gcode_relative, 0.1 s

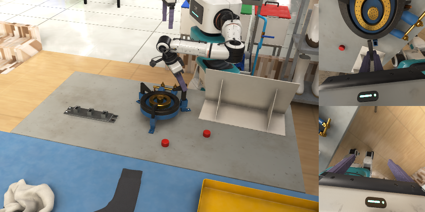R 265 -150 1091, 0 0 -100, 0 -100 0, 128. L 332 402 956, -42 -1 -91, 2 -100 0, 12. Base. Camera 806 1646 1722, -23 -80 -55, -97 25 3

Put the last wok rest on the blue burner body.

T2 G91 G1 X-4.0 Y-8.3 Z-3.7 A-0.3 B0.3 C0.0 S0.5
